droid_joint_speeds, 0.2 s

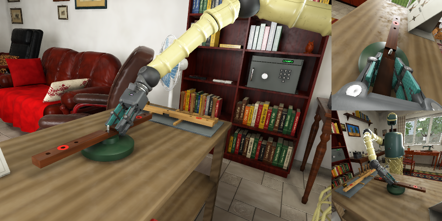R joints 106 -7 34 71 35 -30 73, 825 303 849, -2 75 -66, 100 3 1, 34. Torso joints 639. Base. Camera 349 792 1124, 49 -82 -30, -85 -53 7

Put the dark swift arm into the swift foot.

[0.00, 0.00, 0.00, 0.00, 0.00, 0.00, 0.00, 0.58, 0.000, 0.000, 0.000, 0.00]
